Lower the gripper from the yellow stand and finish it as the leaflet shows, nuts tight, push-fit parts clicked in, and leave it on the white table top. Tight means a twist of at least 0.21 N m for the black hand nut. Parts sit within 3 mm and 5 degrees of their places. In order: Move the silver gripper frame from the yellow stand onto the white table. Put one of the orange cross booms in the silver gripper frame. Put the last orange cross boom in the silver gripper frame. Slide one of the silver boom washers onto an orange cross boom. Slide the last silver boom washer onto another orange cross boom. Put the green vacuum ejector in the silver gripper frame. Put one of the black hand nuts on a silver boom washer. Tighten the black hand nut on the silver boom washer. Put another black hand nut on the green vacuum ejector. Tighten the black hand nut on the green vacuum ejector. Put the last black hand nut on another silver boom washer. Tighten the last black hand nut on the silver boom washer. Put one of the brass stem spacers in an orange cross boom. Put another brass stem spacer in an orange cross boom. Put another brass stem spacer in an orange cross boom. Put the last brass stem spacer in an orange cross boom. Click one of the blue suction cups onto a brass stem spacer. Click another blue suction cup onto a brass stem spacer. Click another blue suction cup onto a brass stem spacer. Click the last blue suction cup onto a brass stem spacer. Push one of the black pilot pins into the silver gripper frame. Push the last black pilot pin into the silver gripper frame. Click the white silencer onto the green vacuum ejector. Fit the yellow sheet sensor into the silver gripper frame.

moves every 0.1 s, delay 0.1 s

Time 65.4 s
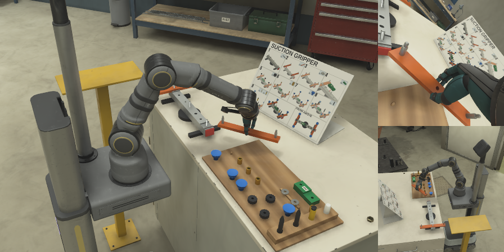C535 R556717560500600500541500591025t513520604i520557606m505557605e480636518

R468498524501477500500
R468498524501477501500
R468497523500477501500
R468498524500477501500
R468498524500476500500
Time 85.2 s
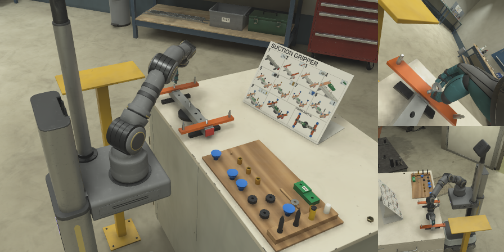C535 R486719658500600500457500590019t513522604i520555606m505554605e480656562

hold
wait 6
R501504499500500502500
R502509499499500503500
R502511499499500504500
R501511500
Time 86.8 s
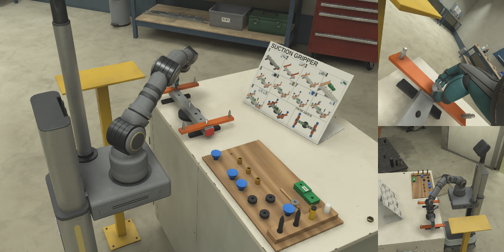C535 R486726658496600499457499590019t513523604i520555606m505554605e482659563

hold
hold
Rt501510498i499493498m500497499
Rt500503500i500498500m500499500
Rt500499500i500501500m500501500
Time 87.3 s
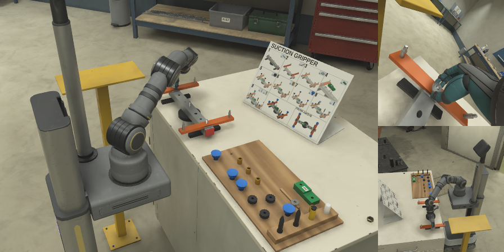C535 R486726658496600499457499590020t513522605i520555606m505554605e482660563

Ri500501500
Rt500499500i500502500m500502500
R500500499t500498500i500502500m500503501
Rt500497500i500503500m500504501
Rm500505501
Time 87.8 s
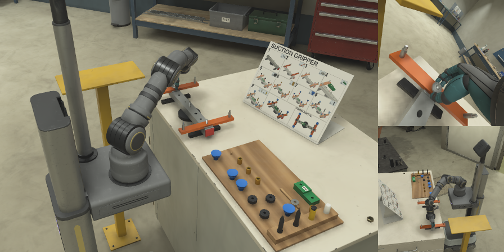C535 R487727658496600499457499590025t513519605i520558606m505556604e482660563

Rt500499500
Rm500505501
R501497499i500501500m500501500
R502486497
R505475492500502500500t500499500i500502500m500501500
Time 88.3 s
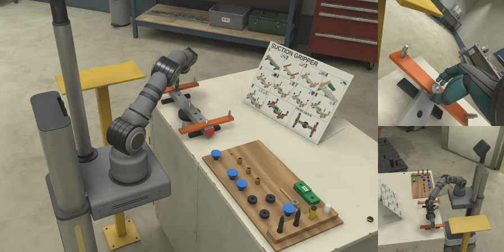C535 R486726658496600499457499590030t512518605i520560606m505560605e482659563

R514474476500508500500
R524481459500514500500
R532489446500518500500t500499500
R535495440500520500500
R536498439499520500500
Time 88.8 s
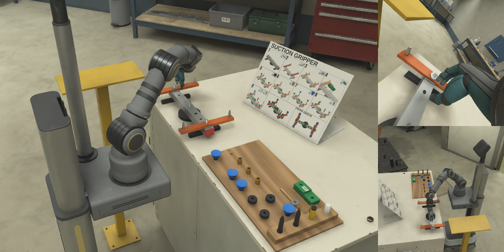C535 R496718642496600500475499597032t512517605i520562606m505562605e481645548

R536500438499521500500i500500499
R536500438499521500500
R536500438499521500500
R536499439499520500500
R536499439499520499500
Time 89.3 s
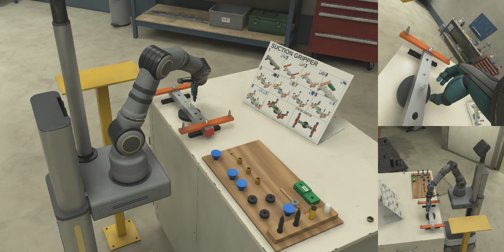C535 R512718615497600501507499600032t512517605i520562605m505562605e475635532

R536500439499520500500
R536500439498521500500
R537500439498521500500
R537500439499521500500
R536500438499521499500
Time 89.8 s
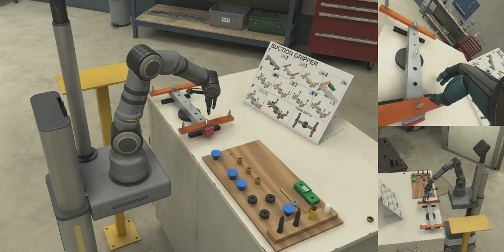C535 R528718589497600501537500593032t512517605i520562605m505562605e468632524

R536500439499521499500
R536500439499520500500
R536500439499520500500
R536500439499521500500
R536500439499521499500
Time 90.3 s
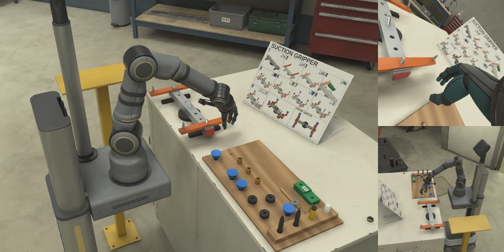C535 R543718563498600501564501577032t512517605i520562605m505562605e466631520

R536500439499521499500
R536500439499521500500
R536500439499521500500
R536500439499521500500
R536500439499521499500
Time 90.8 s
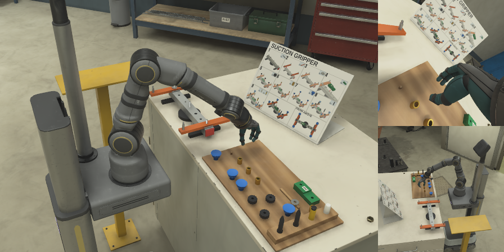C535 R559718537498600501584501554032t512517605i520562605m505562605e472632516

R536500439499521499500
R536500439500521499500
R536500439499521499500
R536500439499521499500
R536502440499521499500
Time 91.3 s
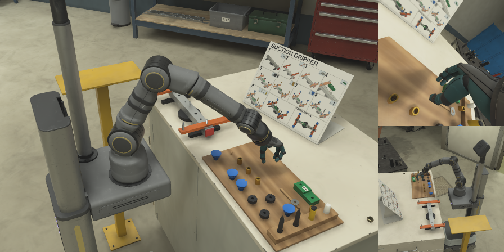C535 R575718511499600501597501525032t512517605i520562605m505562605e481637513

R535509441499521499500e531520495
R533518445499521499500
R528526454499518499500
R522531465500515499500
R514531478500510499500
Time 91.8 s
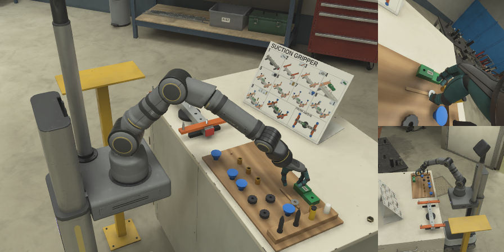C535 R588726488500600500600500497032t512517605i520562605m505562605e495647510

R507527488
R502518495
hold
R500502501500500500500
hold
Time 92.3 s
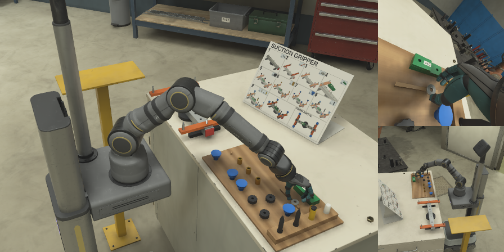C535 R590733485500600500600500492032t512517605i520562605m505562605e498650508

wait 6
R500501501
hold
hold
R500500501
hold
hold
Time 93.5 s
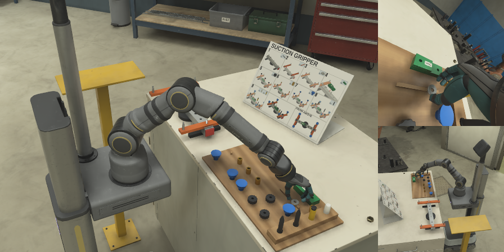C535 R590734486500600500600500492032t512517605i520562605m505562605e498650508

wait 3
R500505500
R500509500
R500513499
R500512499
R500508500
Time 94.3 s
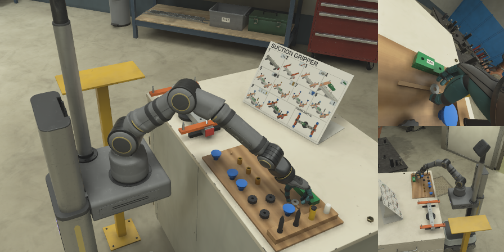C535 R590737485500600500600500492032t512517605i520562605m505562605e499652507

hold
hold
Rt500504500i500498500m500497500
Rt500506500i500496500m500495500
Rm500495500
Rt500505500i500496500m500495500
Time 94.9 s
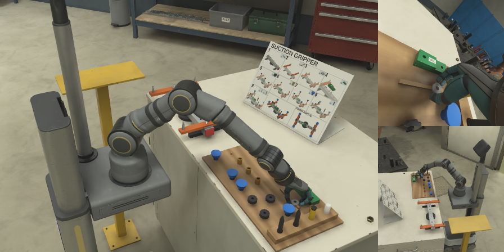C535 R590738486500600500600500492025t512521605i520559605m505558605e499652507

Rt500505500i500496500m500495500
Rt500500499m501500500
Rt500504499i499500500m500498499
Rt501510497i499498499m500496498
Rt501515496i499496499m499493498
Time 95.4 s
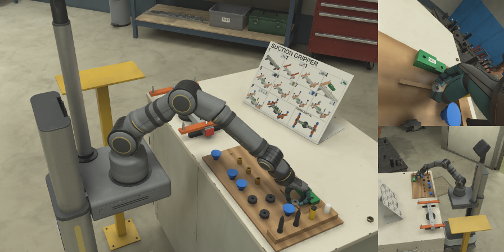C535 R590738486500600500600500492022t512522605i520557605m505556605e499652507

Ri500494498m500493497
hold
hold
R500487501
R499474503500498500500
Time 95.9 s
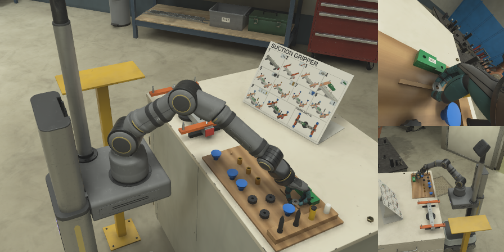C535 R590738486500600500600500492019t513524604i520556605m506555605e499652507

R494461510500493500500
R488458518500487500500
R482462525500482500500
R479469530500479500500
R477479534500477501500
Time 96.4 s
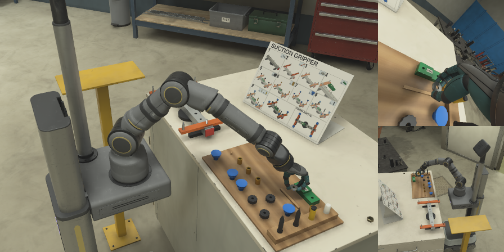C535 R585723492500600500600500507019t513524604i520556605m506555605e490643509

R476486537500476501500
R475492538500476501500
R474496539500477500500
R473498540501477500500
R473498540501477500500
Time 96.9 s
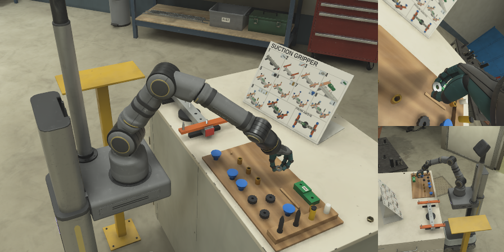C535 R574718508500600499591500541019t513524604i520556605m506555605e482637509

R473498540501476501500
R474499540500476501500
R474499540500476501500
R474499540500477500500
R473498539500477500500
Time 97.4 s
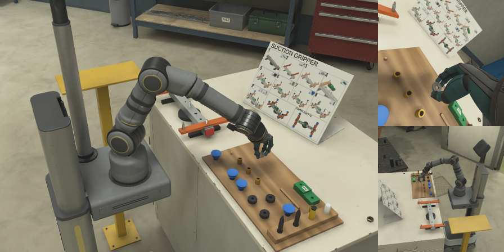C535 R563717525500600499571500570019t513524604i520556605m506555605e476635511

R473498539501477500500
R473498539501477501500
R474498539500477501500
R474498540500477501500
R474499540500477501500
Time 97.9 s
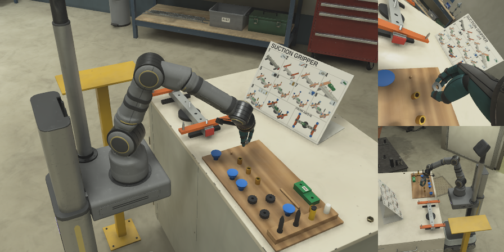C535 R551716542500600500543500590019t513524604i520556605m506555605e473633514

R473499539500477500500
R473498539500477500500
R474498539500477500500
R474498540501476501500
R474499539501476501500
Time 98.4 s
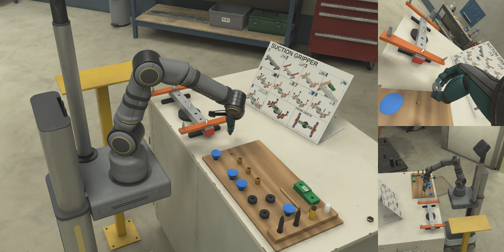C535 R539716559501600499510501599019t513524604i520556605m506555605e472633517

R474498539501477501500
R473498539500477500500
R474498539500477500500
R474499539500477500500
R476500537500479500500
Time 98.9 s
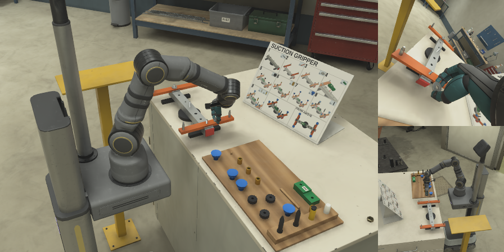C535 R527715576500600500475500597019t513524604i520556605m506555605e475634520

R481506528500484500500
R488511518501490501500
R495510508501495501500
hold
hold
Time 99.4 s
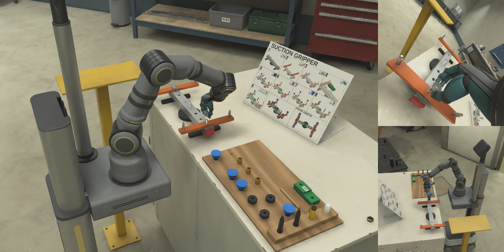C535 R521718586500600500457500590019t513524604i520556605m506555605e479636523

R500500500t502513497
hold
hold
hold
hold
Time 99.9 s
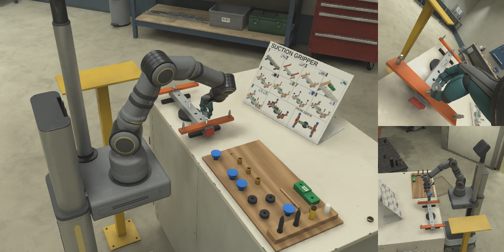C535 R521719586499600500457500590019t514524605i520556605m506555605e479636523

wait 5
R501500499
hold
hold
R500499499
hold
hold
Rt500513496m499494498
hold
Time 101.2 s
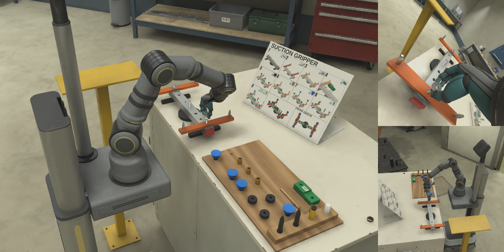C535 R521718586499600500457500590019t514524605i520556605m505555605e479636522

hold
R501505500499500500500
R502510500
R502513500499500500500
R502512499499500500500
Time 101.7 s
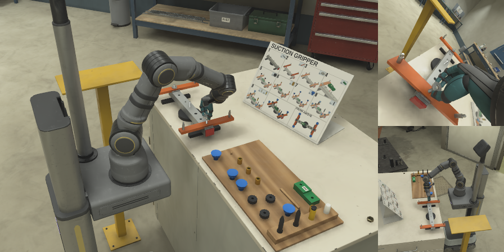C535 R521721586499600499457500590019t513524604i520557605m505555605e481637523

R501511499
R500510499
R500510500
R501509500
R501506500
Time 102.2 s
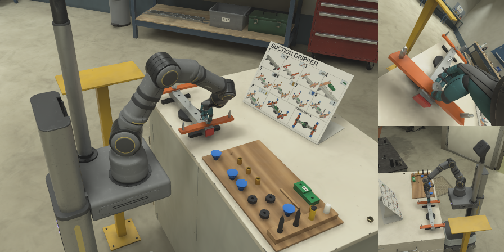C535 R521726586499600498457501590019t513524604i520557605m505555605e483638523

R501503499
R500501499
hold
hold
Rt500506498i499497499m500497499
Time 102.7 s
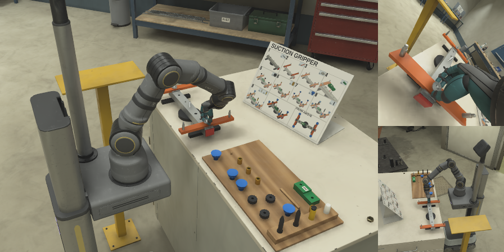C535 R521726586500600499457501590019t513524604i520557605m505555605e483638523

Rt500499500i500499500m500500501
Ri500501500m500501500
Rt500499500i500502500m500502500
Rt500499500i500503500m500503500
Rt500498500i500503500m500504500
Ri500501500m500504501
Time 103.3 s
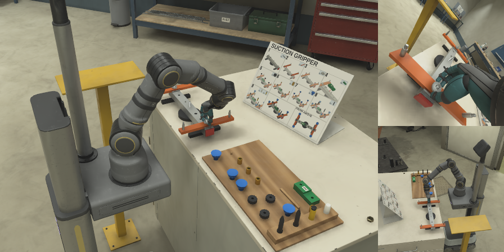C535 R521727586500600499457501590024t513521605i520559605m505557604e483638523

Ri500499500m500504501
R502493499i500498500
R503481497500501500500t500499500
R511475487500506500500t500494500i500505500m500505500
R523478473500513500500t500489500i500510501m501508500
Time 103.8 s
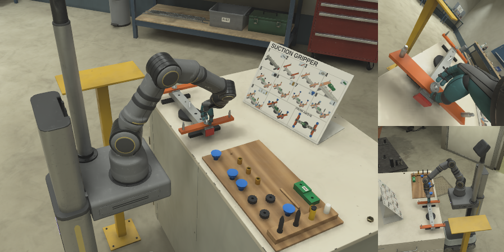C535 R522723585500600499458501591027t513520605i520559605m505561605e481637522

R535486461500519500500
R541493454500522500500
R543498452500523500500t500498500m500502500
R543500451500524500500
R543500451500524500500
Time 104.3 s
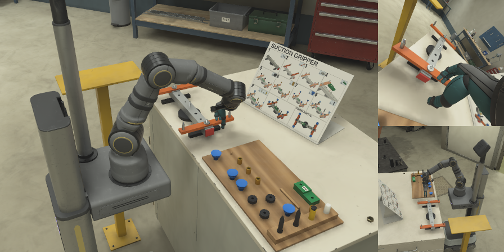C535 R537718568499600499485501599046t513510605i520568606m505569605e480636517

R544500451500524499500
R543500451500524499500
R543500451500524499500
R543499451500524499500
R543500451500523500500
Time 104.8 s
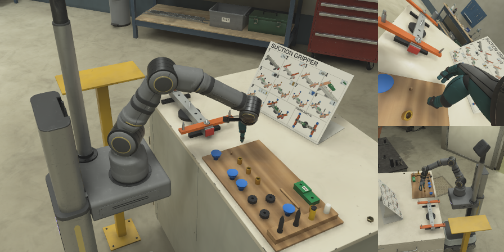C535 R556718547499600500521501598047t513510605i520568606m505569605e484638512

R543500451500523500500
R543500451500524499500
R543500451500524499500
R543500452500524499500
R543500452500524499500
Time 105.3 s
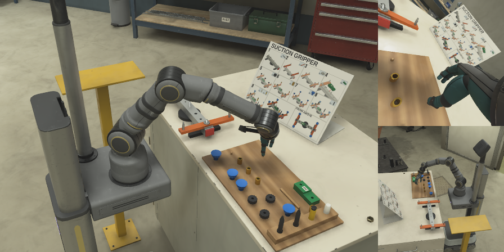C535 R575718526499600500554500584047t513510605i520568606m505569605e492644508

R543500452499524499500
R542503452499524499500
R541508453499524499500
R538516457500523499500
R534523462500521499500
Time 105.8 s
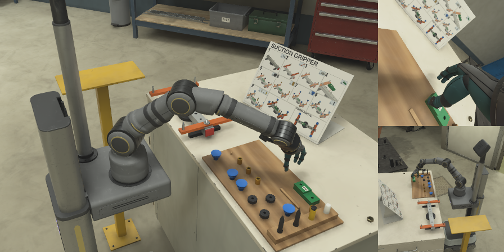C535 R593720505500600500580500560047t513510605i520568606m505569605e501655504

R526526471500517499500
R517526482500511499500
R509520491500506499500
R504512497
R501505499499501500500
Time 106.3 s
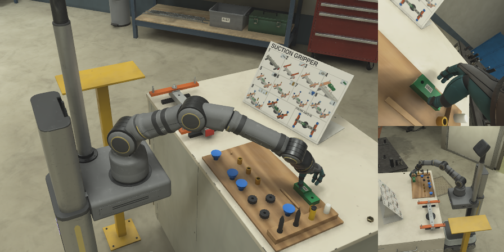C535 R602730496500600501590500543047t513510605i520568606m505569605e506664502

R500501500
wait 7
R500499501
hold
hold
hold
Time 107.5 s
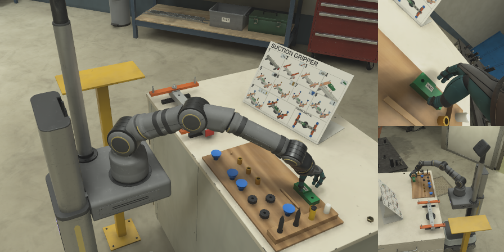C535 R602731496500600500590500543047t513510605i520568606m505569605e507664502

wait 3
R499508500
R499516500
R499521500
R500520500
R500514500
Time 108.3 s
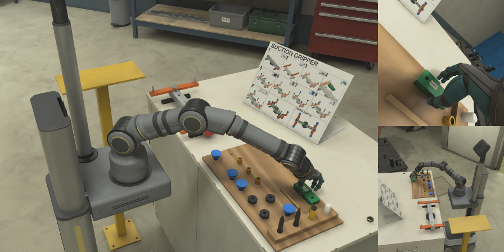C535 R602737496500600500590500543047t513510605i520568606m505569605e507666502

hold
hold
Rt500503500i500497500m500497500
Rt500505500i500495500m500495500
Rt500505500m500495500
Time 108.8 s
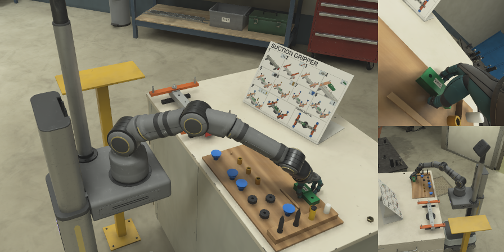C535 R602738496500600500590500543042t513512605i520566606m505567605e508666501

Rt500505500i500494500m500495500
Rt500504500i500493500m500495500
Rt500504500i500493500m500495500
Rt500500499i499499499m500498500
Rt500507499i499496499
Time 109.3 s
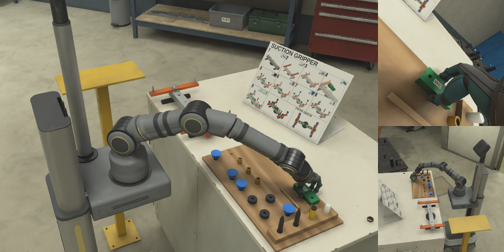C535 R602738496500600500590500543034t513514605i520561606m505561605e508666501

Rt501514497i499493498m500496498
Rt501519496i499490498m500494498
Rt501517496
Rt501517496m500493498
Ri499490498
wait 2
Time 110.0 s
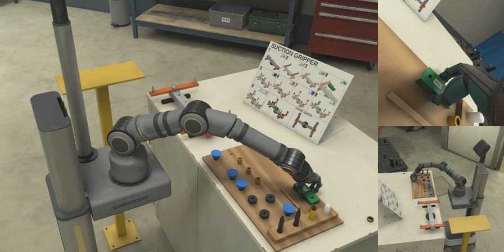C535 R602738496500600500590500543031t512517604i520560606m506561605e508666501

R498486503
R496472506
R488458516
R480452527
R470455539t503517497m499493498
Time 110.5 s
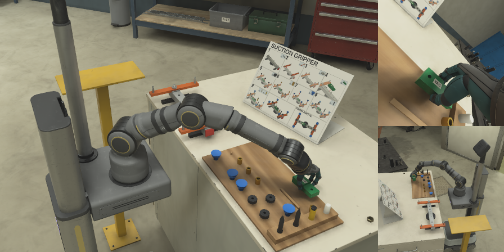C535 R598727500500600500590500543031t512517604i521560606m506561605e503657504

R464464547
R460478552
R458489555
R458496556
R457498557
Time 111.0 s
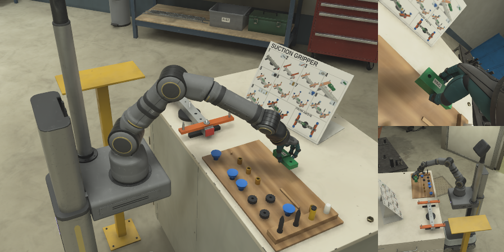C535 R582718522501600500590500543031t513517605i520560606m505560605e487640514

R457498556
R457498556
R458498556
R458499556
R457499556
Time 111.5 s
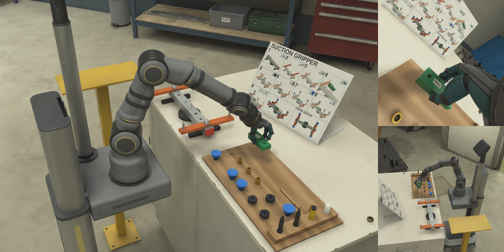C535 R563717546500600499590500543031t513517605i520560606m505560605e473633521

R457499556
R458498556
R458498555
R458498556
R458498556
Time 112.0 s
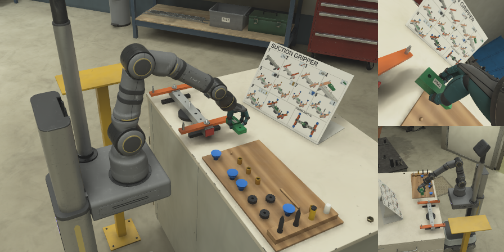C535 R544717570500600499590500543031t513517605i520560606m505560605e462631524

R458498556
R458498555501500500500
R458498556
R458498556
R458499556
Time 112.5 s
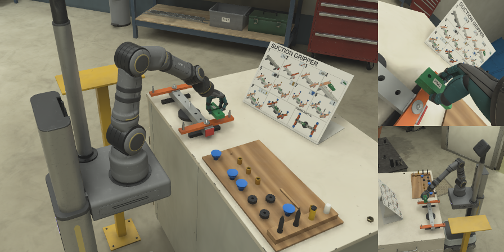C535 R526716595500600500590500543031t513517605i520560606m505560605e460631528

R458499556
R458498555
R458498554
R461498550t501517496
R466500544
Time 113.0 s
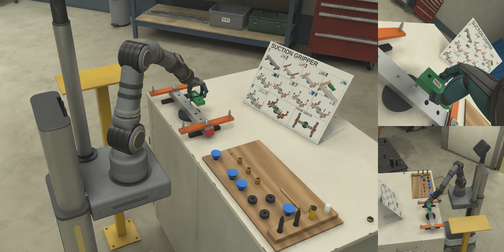C535 R507716618500600500590500543031t513517605i520560606m505560605e461633539

R476506532
R486511519
R494510508
hold
hold
